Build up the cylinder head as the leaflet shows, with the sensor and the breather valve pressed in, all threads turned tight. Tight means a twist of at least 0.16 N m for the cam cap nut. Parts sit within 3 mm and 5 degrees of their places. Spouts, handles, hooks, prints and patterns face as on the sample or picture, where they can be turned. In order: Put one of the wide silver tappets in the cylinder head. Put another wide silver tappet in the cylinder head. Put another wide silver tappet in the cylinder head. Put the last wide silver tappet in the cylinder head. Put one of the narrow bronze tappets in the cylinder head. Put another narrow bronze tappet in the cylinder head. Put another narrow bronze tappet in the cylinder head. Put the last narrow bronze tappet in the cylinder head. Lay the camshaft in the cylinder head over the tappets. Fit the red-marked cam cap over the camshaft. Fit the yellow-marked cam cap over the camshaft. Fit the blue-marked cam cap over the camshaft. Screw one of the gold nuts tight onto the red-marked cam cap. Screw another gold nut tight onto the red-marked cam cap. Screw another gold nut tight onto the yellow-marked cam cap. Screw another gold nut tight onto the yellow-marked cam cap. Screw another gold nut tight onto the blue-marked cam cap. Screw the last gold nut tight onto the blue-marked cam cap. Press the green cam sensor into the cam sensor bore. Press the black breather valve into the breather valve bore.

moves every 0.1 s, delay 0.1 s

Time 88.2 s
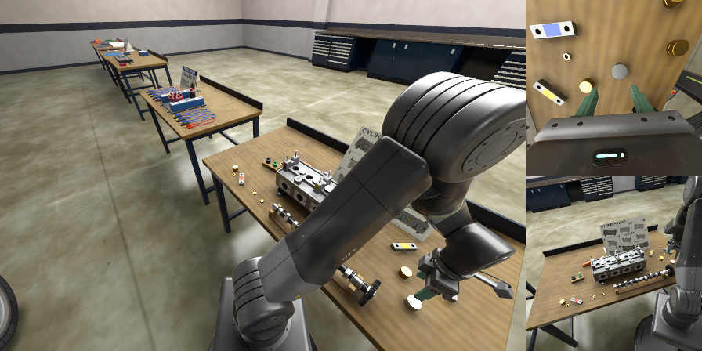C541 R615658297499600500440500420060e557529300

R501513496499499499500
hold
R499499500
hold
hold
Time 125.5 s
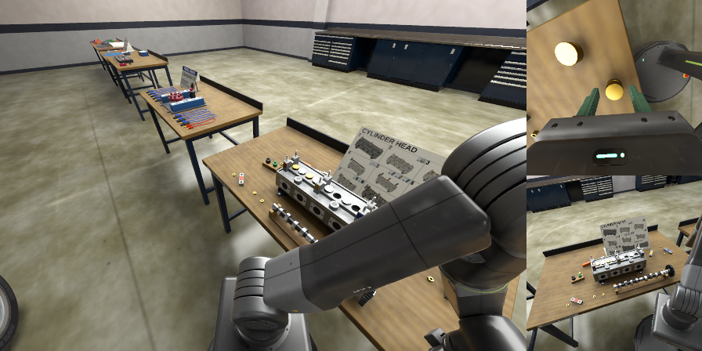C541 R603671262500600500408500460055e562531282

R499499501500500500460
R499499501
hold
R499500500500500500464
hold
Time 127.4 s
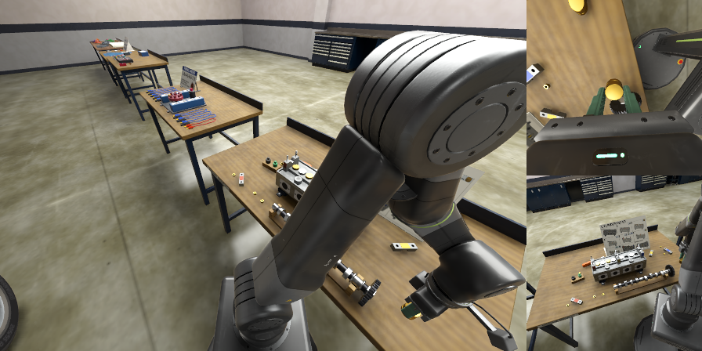C541 R592642288500600500408500460032e527514293

R482471541
R483473542
R484476544
R485479546
R487483548
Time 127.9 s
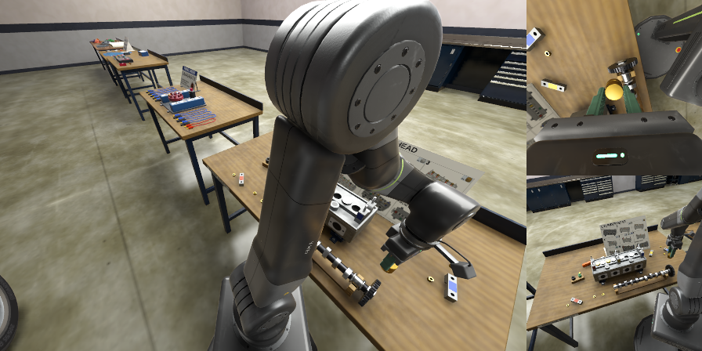C541 R583627311500600500408500460032e511511294

R489487550
R491492552
R492496553
R494500553
R496503552
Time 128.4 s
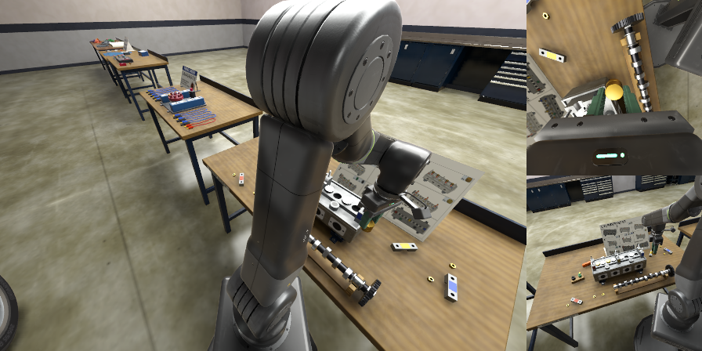C541 R578622339500600499408500460032e512511301

R497507552
R498510552
R499512552
R499514551
R498519548
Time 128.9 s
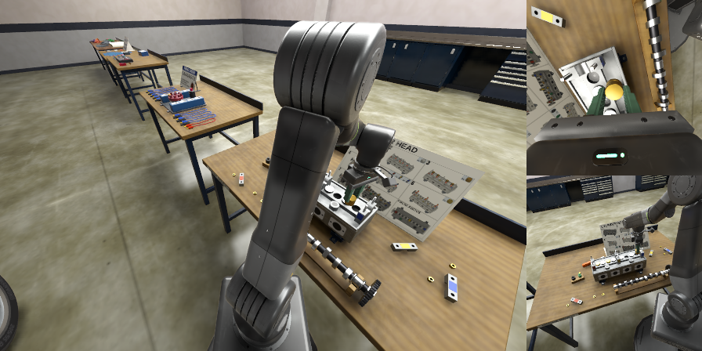C541 R577627367500600499408500460032e520517318

R498522542
R499523528
R500521514
R499512504
R499503500
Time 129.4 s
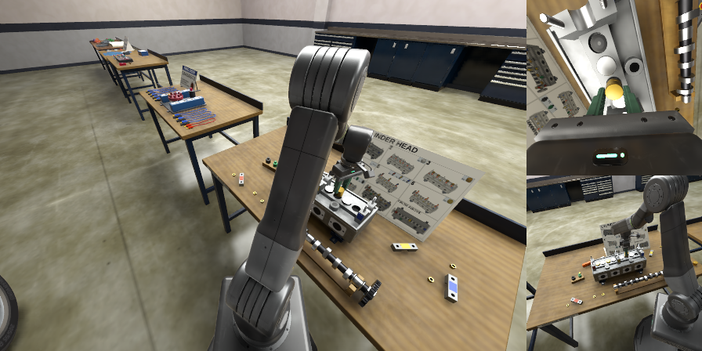C541 R576639383500600500408500460032e525523331

hold
hold
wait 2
R499499497
hold
hold
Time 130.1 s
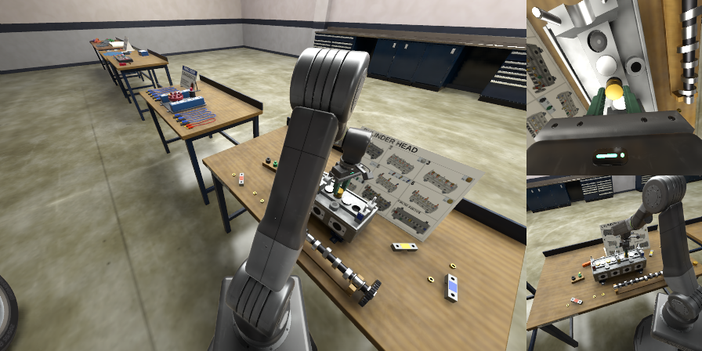C541 R577639383500600500408500460032e525523331

hold
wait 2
R499501499
R499503499
R499504499
R499504499
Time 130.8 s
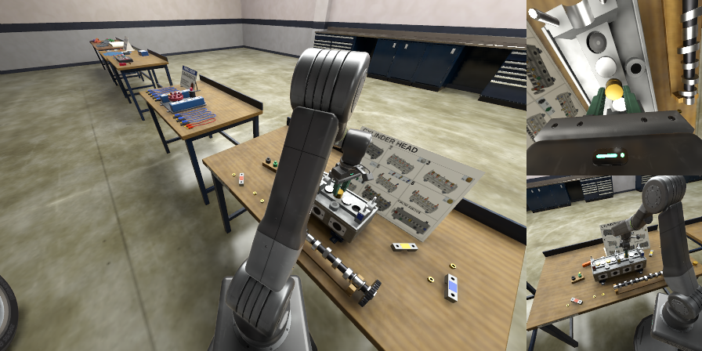C541 R576640383500600500408500460032e525523331

R499504499
R499505499
R499504499
R499504499
R499504499
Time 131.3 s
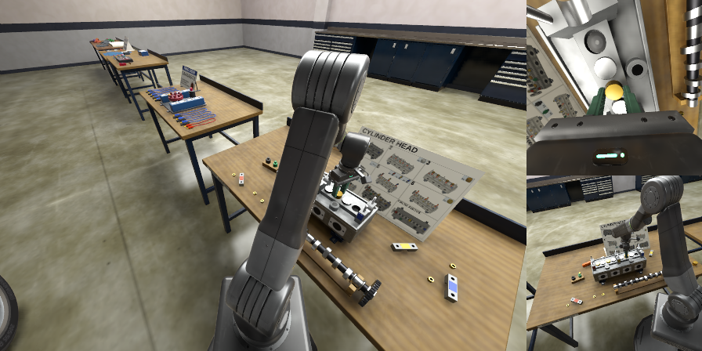C541 R576643383500600500408500460032e526524333

R499504499
R499502499
hold
hold
R499501499500500500510
R499501499500500500509
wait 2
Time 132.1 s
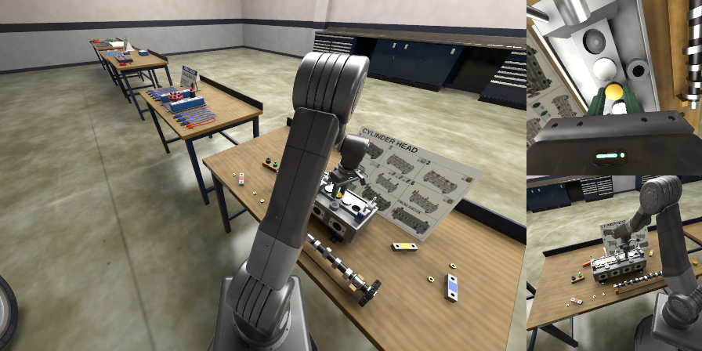C541 R576644383500600500408500460040e527525334

hold
hold
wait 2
R499486499
R500472497
R503461490
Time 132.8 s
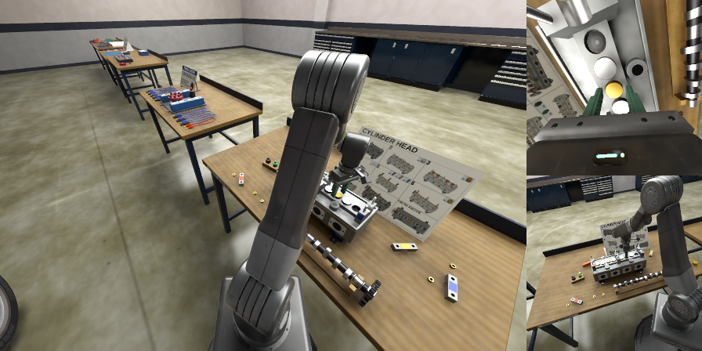C541 R577639382500600500408500460041e525523330

R506456481
R510461469
R514471460
R517482454
R518491451
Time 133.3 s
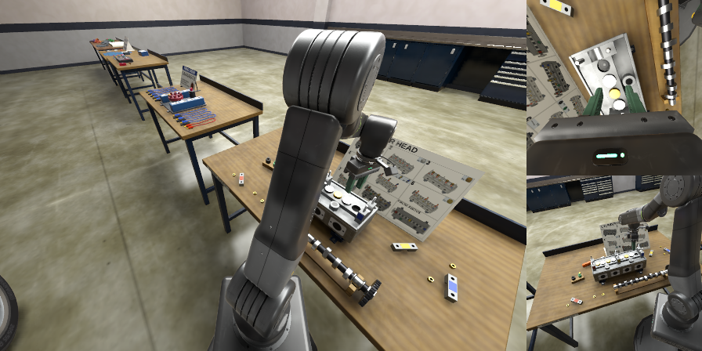C541 R583621365500600500408500460041e521516315

R518497451
R518502450500500500514
R518504450
R518506450
R518507451
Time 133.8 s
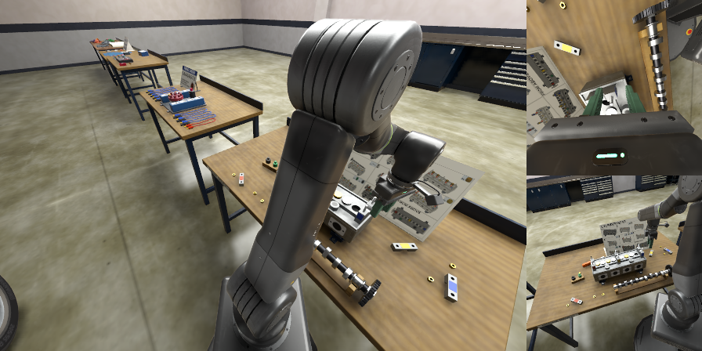C541 R593622337499600501408500460055e522514305

R519508451
R518511451
R518513452
R518514453
R517515453
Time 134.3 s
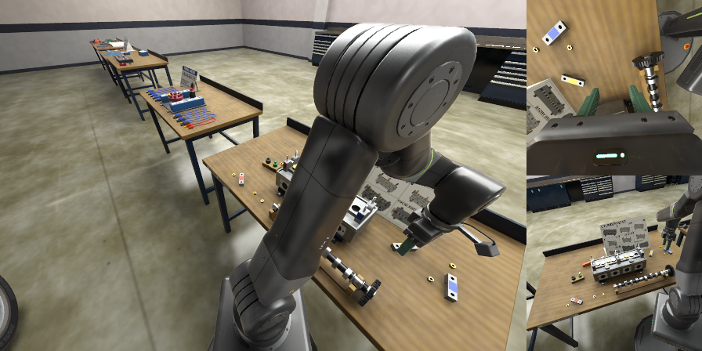C541 R604629311499600501408500460055e530515299

R517516453
R517518454
R518520455
R517520455
R517521455499500499500
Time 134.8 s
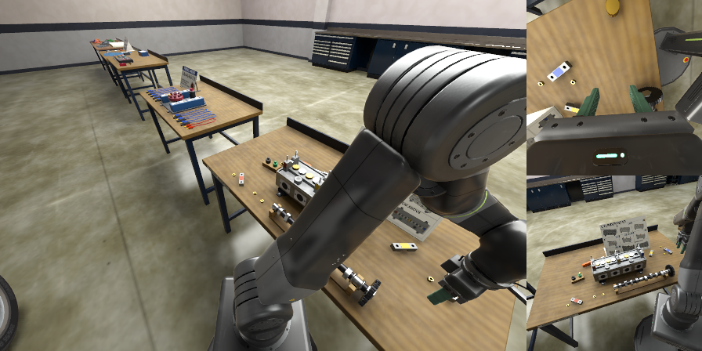C541 R613639285499600501408500460055e544520292

R517522455
R516523456
R516525458
R515528460
R513529464
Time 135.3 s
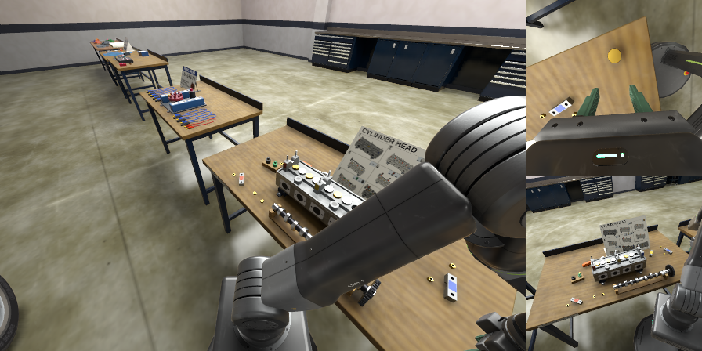C541 R622653261499600501408500460055e560529282

R509527475
R504523487
R501513496
hold
hold
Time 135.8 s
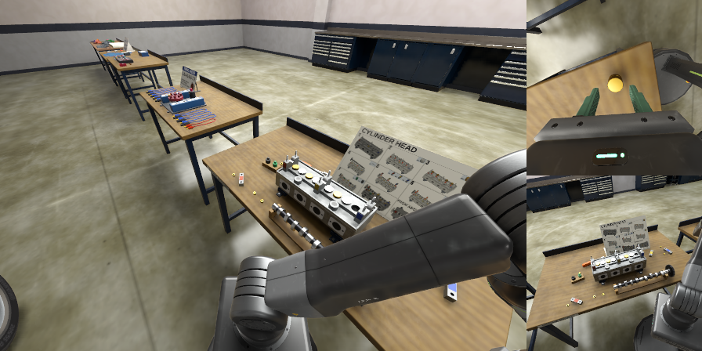C541 R625663253500600500408500460055e567536277

hold
hold
R499499502
R499499503
hold
hold
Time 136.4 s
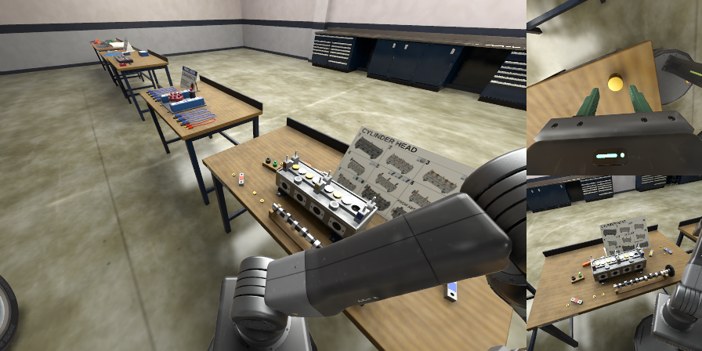C541 R625663254500600500408500460055e567536278

hold
R498509499
R497517498
R498518499
R499514500
R499509501
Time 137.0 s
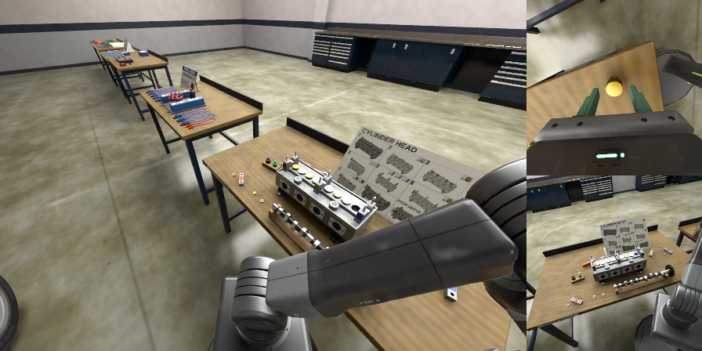C541 R624670253500600500408500460055e571539277

R499502501
hold
R499499500500500500460
R499499500500500500460
R499499501500500500460
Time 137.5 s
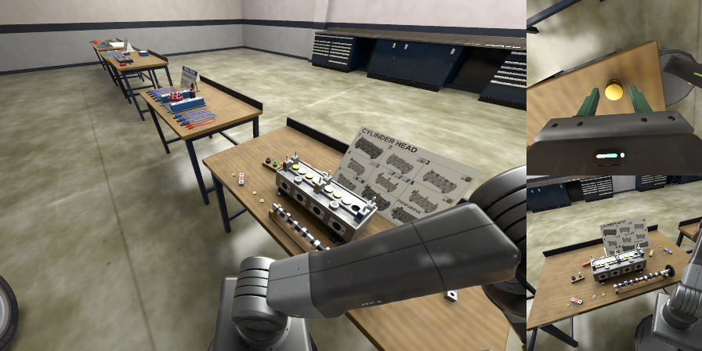C541 R624671253500600500408500460055e571540276

hold
hold
R500499500499500500466
hold
hold
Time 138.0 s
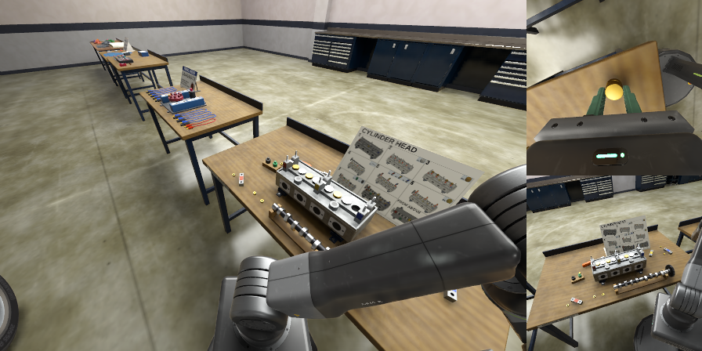C541 R624671253500600500408499460032e572540277

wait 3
R498488505
R496476511
R492469522500499499500
R488467534500498500500
R486468541500498500500
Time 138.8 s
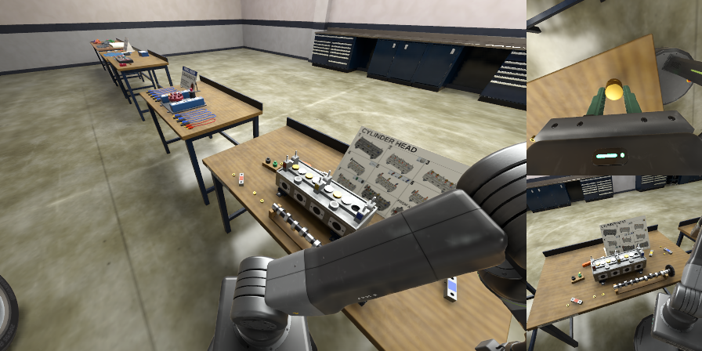C541 R622661260500600500409500459032e562531283

R485472543501498500500
R485475544501497501500
R485476545500497501500
R485477546500497500500
R485478546500497500500
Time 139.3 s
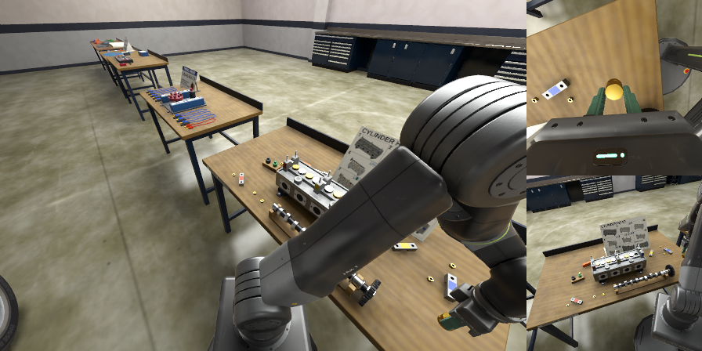C541 R615646284500600499411500455032e547522294

R485478546501497500500
R485478545501497500500
R485477545500497500500
R485478546500497501500
R485478546501497501500
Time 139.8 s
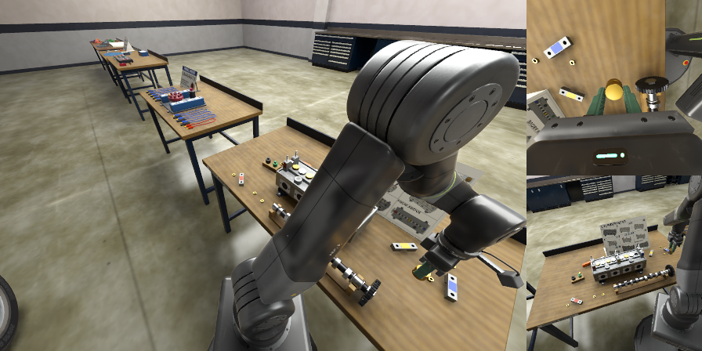C541 R607634309500600499414500449032e534517301

R485477545501497500500
R485477545500496500500
R485478545500496500500
R485479545501497500500
R485479546501497500500
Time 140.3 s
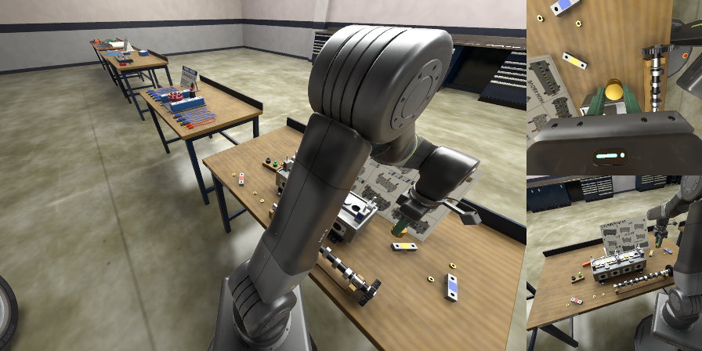C541 R600622334500600499417499444032e525515306

R484484547500497500500
R484492547500497501500
R485507545
R487522540501498500500
R490535528501498500500
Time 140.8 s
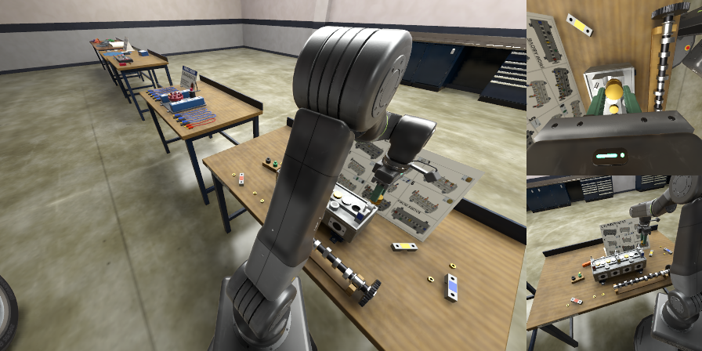C541 R592620360499600499420499440032e525517316

R493542516501498500500
R497538507
R499528501
R499515499
hold
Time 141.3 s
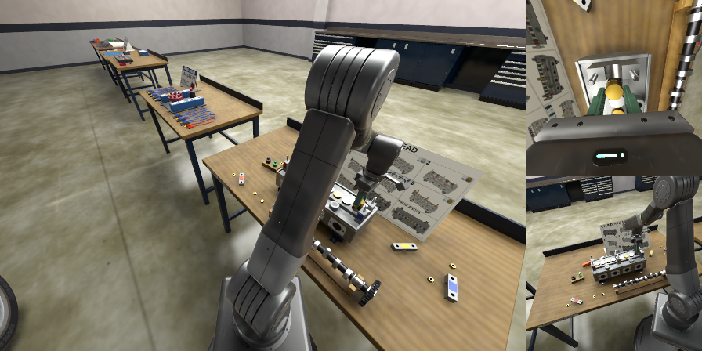C541 R590639367499600500421499438032e531522324

hold
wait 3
R499499498
hold
R499499498
hold
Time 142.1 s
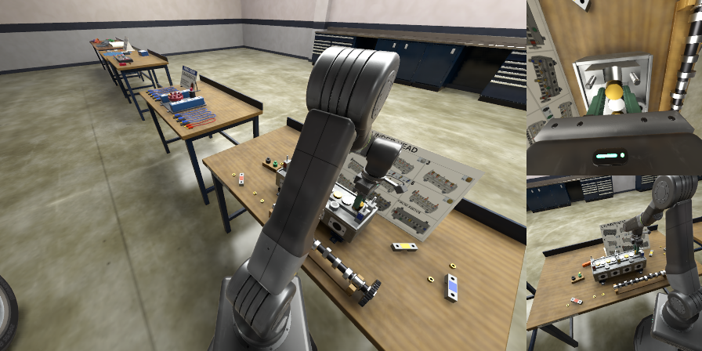C541 R590639366499600500421499438032e531522324

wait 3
R498500500500499500500
R498501500
R498503500
R499504500
R499504499
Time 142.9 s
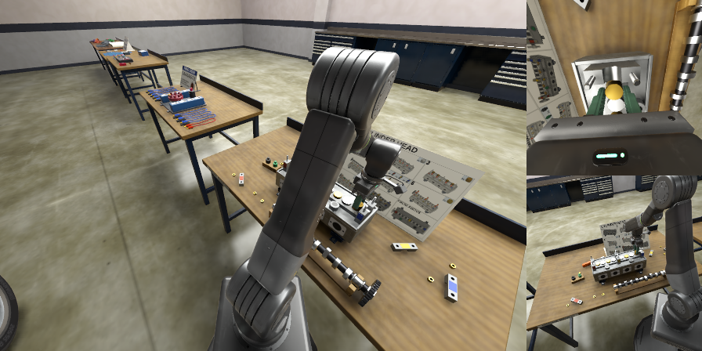C541 R590640366499600500422499437032e532523325

R499504499
R499504499
R499504500
R499504500
R499504499
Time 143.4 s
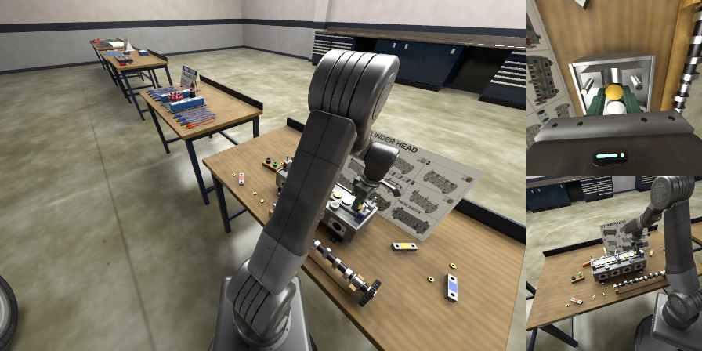C541 R589643366499600500422499437032e533523326

R499504499
R499503499
hold
hold
R499499500
hold
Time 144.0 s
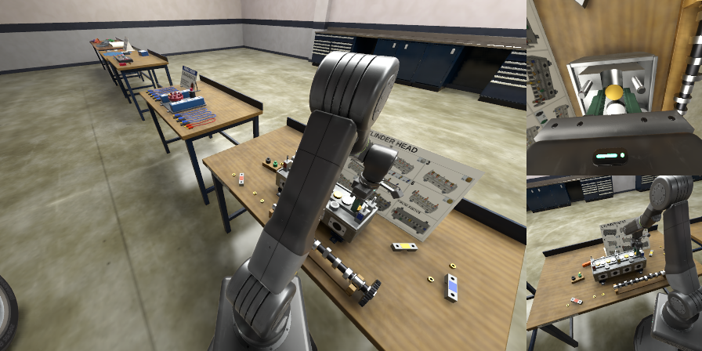C541 R590644366499600500422500437032e533524327

hold
R499499499
R499499499500500500510
R499499499500500500509
hold
hold
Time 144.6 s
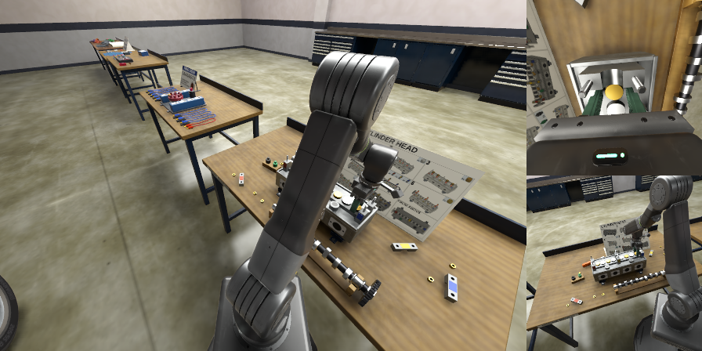C541 R590644366499600500422499437041e533524327

hold
hold
R497489498
R491479497
R475479493499500501500
R459486488498500502500
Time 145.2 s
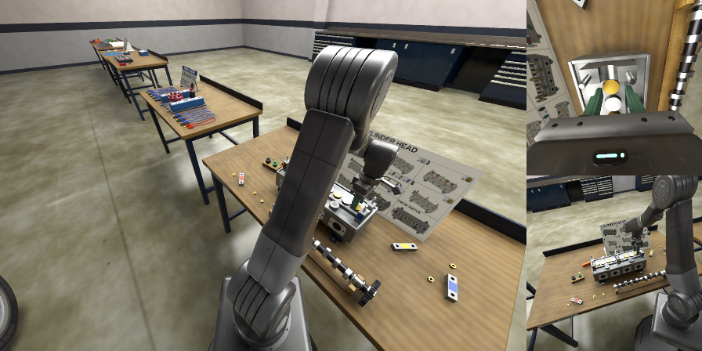C541 R584638365499600499422498437041e528520322

R452493484497500503500
R452499479497500503518
R457501471497500504500
R462501464497500504500
R470503458497500504500
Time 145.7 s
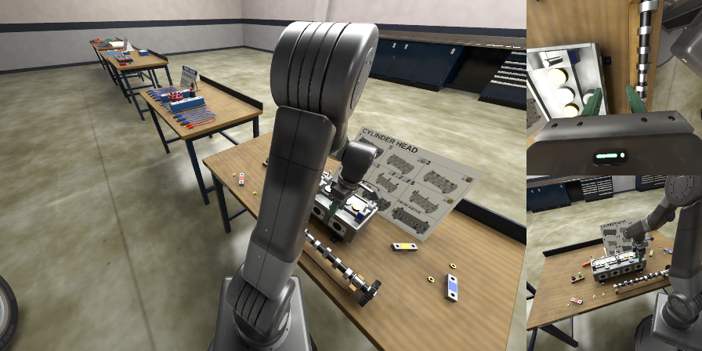C541 R561637352493600494422491438059e515514311

R477507455497500504500
R483519461498500503500
R487530470498500502500
R493531483498500502500
R497525493
